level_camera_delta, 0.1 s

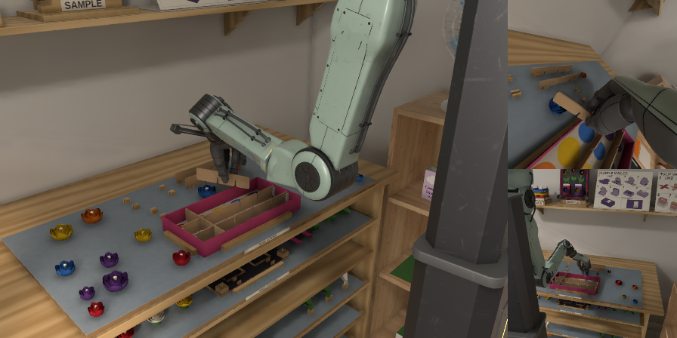R -77 555 1193, 1 100 6, 36 -6 93, 0, tips 20 48 148, 31 65 149, 8 65 149, -13 51 68. Base. Camera 1506, 0 41 91, 100 0 0

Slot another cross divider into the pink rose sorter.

R535501491500519499500t502517493i498493497m499491496r500499501 B500500500
